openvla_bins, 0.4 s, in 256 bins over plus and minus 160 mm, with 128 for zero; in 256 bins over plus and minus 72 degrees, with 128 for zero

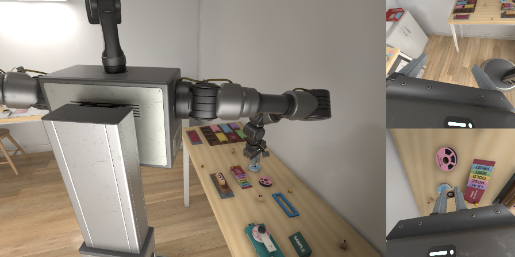R 317 169 1089, 22 75 63, -79 51 -33, 19. L -684 -139 1003, 59 30 75, 35 74 -58, 110. Base. Camera 1561, 1 -89 -46

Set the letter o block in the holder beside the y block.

56 146 99 102 145 148 0 128 128 128 128 128 128 255 128 128 128
